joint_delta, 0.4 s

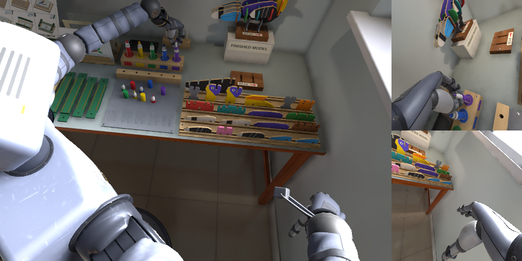R joints 2 127 -25 123 86 -20 39, 437 -427 994, 0 0 -100, 100 0 0, 96, tips 15 -12 123, 21 106 124, 4 106 125, -13 107 122, -28 104 102. L joints 65 40 -50 63 54 -65 13, 721 353 930, 0 -1 -100, -100 2 0, 6, tips 15 -37 125, 24 -59 125, 6 -58 126, -10 -41 57, -22 -41 51. Torso joints 673. Base. Camera 79 -320 1649, 44 34 -83, 69 -72 6

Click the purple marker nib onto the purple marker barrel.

R500500500500501500499500 L525475503427505515456494t500489496i499506498m500507497r500498499l500499500 B500500500
